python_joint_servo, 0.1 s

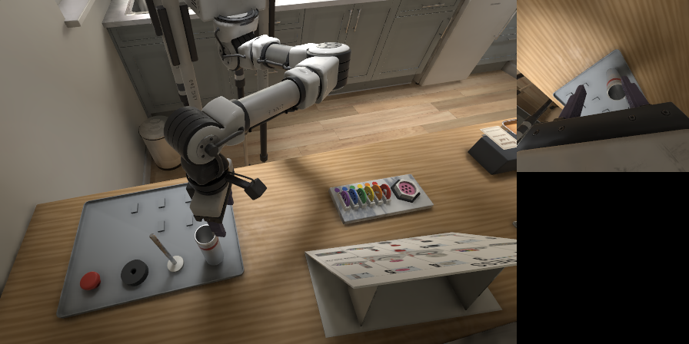R joints -17 103 84 90 80 98 -129, 724 -255 1075, 4 5 -100, 82 -57 1, 64. Torso joints 684. Base. Camera 979 -298 1533, -56 27 -78, 45 89 -1
arm.servo_j([-0.297, 1.803, 1.459, 1.569, 1.394, 1.714, -2.250])
arm.gripper.move(0.064)
torso.move(0.684)
base.move(0.000, 0.000, 0.000)

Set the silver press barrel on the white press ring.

arm.servo_j([-0.216, 1.780, 1.473, 1.499, 1.377, 1.693, -2.298])
